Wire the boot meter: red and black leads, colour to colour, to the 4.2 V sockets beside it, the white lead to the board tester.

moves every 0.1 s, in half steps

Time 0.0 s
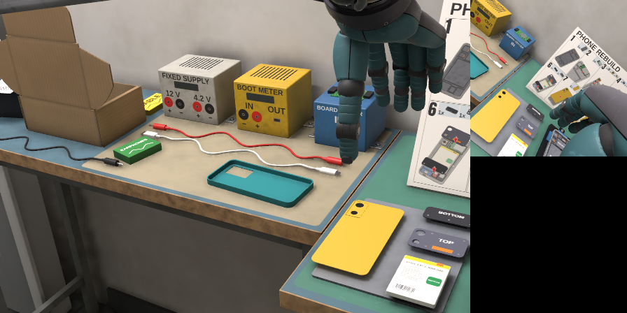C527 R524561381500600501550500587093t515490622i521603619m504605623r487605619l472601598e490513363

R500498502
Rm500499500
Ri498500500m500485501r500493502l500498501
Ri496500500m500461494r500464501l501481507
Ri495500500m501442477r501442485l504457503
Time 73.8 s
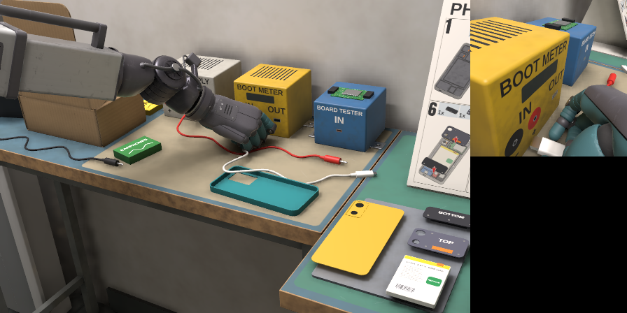C527 R495631518520584550593499464005t519531603i519565604m506536586r491532578l482532570e440580486

Ri500496500
hold
Ri500496500
Ri500496500
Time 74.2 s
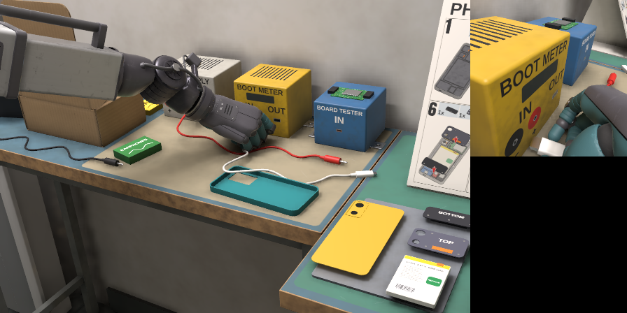C527 R495631518520585550593499464004t519531603i519562604m506536586r491532578l482532570e440580486

hold
Rt499500500i500499500r500499499
Rt499503499i500497499m500499498r501499497l501500499
Rt499506499i500495498m500498496r501499496l501499496
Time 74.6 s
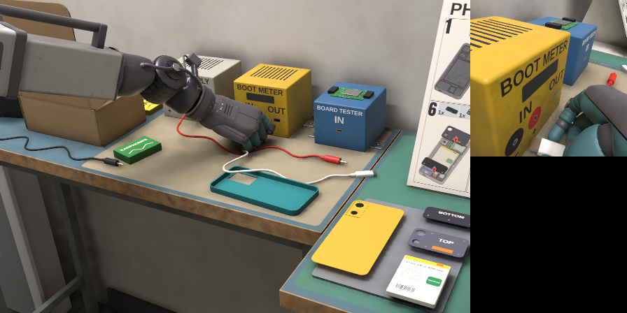C527 R495631518519585550594499465002t519532603i519561603m506535585r491532578l482532569e440580486

Ri500494498m500498496l502499496
Rt499506499i501494498m500498496r500499496l501499496
Rt499506498m500499496r500499496l501499496
Rm500499496r500499496l501499496
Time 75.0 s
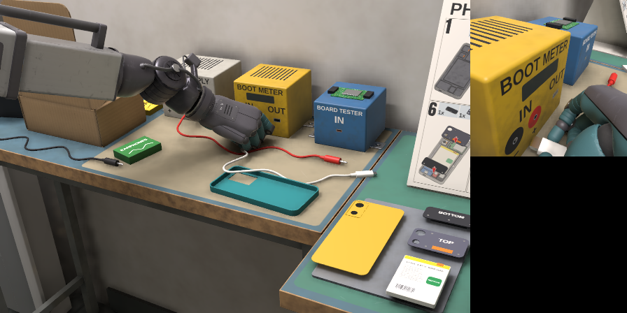C527 R495631518519584550594499465000t519534603i519560603m506533580r491531575l484531564e440580485

Rt499506498i501494497m500499496r501499496l501499496
Ri501493497m500499496r501499496l500500497
Rm500499496r501499496
R502512502m501499496r500499496l500500498
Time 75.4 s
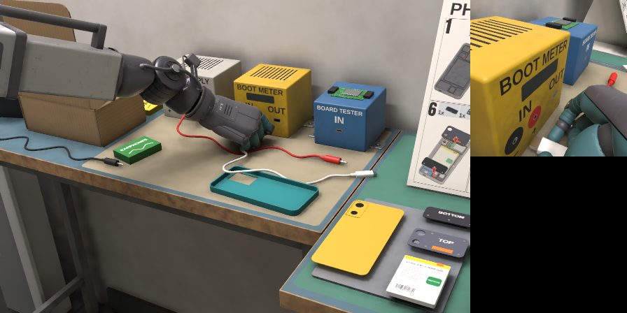C527 R495631518519584550594499465000t520534604i519560604m507532575r491531573l484530560e440580485

R502502502t499506497m500499496r500499496l500500498
R502490502
R502482502m500500497r500499496l500501499
R500478500t499504498i501494498m500501498r500499496l500501499
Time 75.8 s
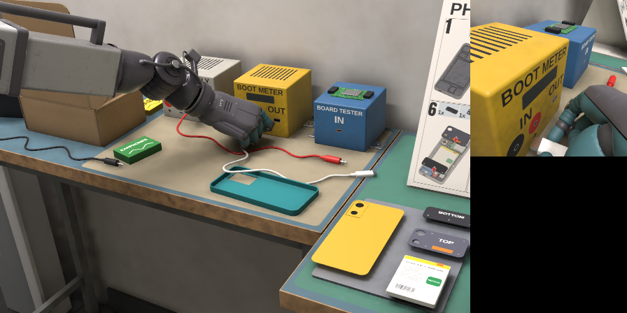C527 R495628518519584551594500465000t519534604i519560604m507532571r491530569l484531558e440579485

R500486500t499502499i501496499m500501500r500500496l500501500
Ri501496498m500501503r500500497l500500503
Rm500501504r500500499l500500504
Rm500501504l500500504
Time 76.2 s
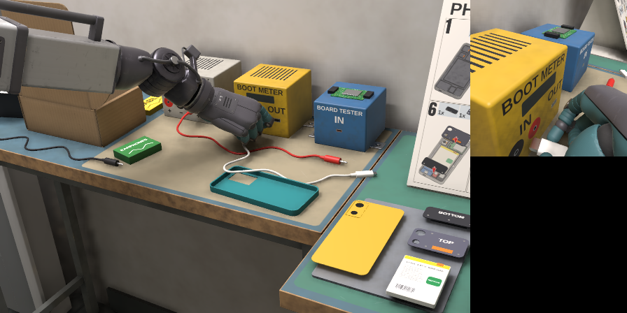C527 R495627518519584551593500464000t518534604i519561605m507533573r491530568l484531558e440577485

hold
hold
R503486482496506502500t500504498i500495498m500500502r500499500l500500503
R508474462494512506500t500507496i501492496m500500501r500500499
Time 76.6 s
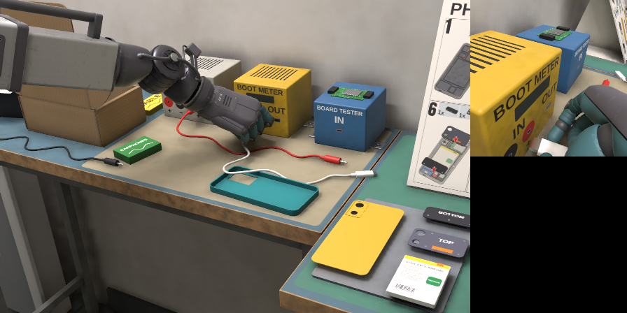C527 R495625515520585549592500462000t518534604i519561605m507533576r491529569l483531560e440576485

R519478451492516508500t501510495i502489494m500500498r500500497l501500500
R529488451489520509500m500499496r500500496l501500498
R530496460489520509500t501510494m500499496
R526500471492514508500t501513493i502488493m500500497r500500496l500500498
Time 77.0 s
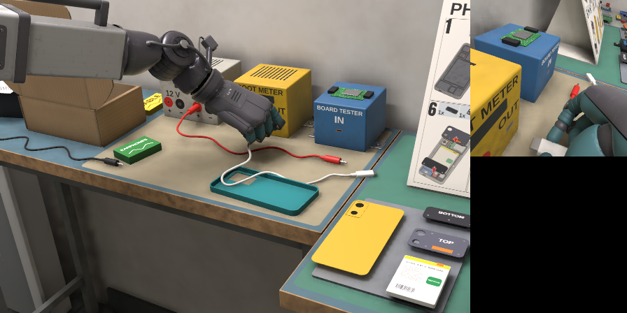C527 R500623505520589541586503450000t518534604i519560604m507532572r492529567l483531558e445570482

R515502485496508504500t501512493i502489493m500500497r500500496
Rt501510494i501490494
hold
R500500502498500500500
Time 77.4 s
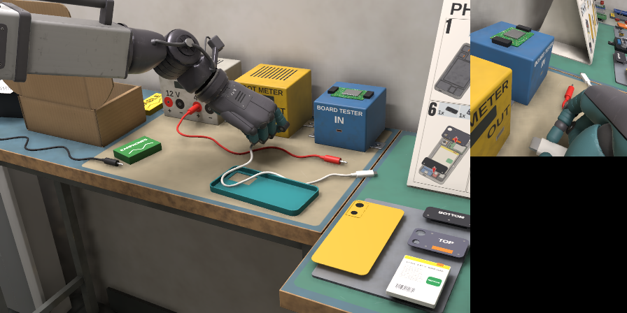C527 R501623504520590539585504448000t519534605i520559604m507533570r492529565l483531557e447570482

hold
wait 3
R500502502
hold
R502502502i502491495
